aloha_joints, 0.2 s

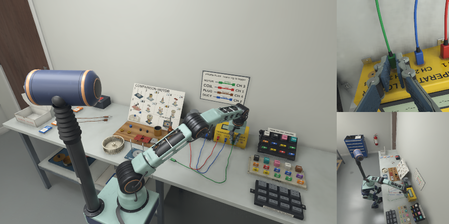R joints 45 56 21 50 -10 64 -30, 636 -384 61, 25 0 -97, 0 100 1, 13. Torso joints 283. Base. Camera -458 -379 909, 79 32 -53, 38 -92 0
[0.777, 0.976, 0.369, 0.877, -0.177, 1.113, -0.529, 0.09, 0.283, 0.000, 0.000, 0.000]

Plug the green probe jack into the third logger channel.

[0.766, 0.993, 0.369, 0.849, -0.176, 1.113, -0.526, 0.00, 0.283, 0.000, 0.000, 0.000]
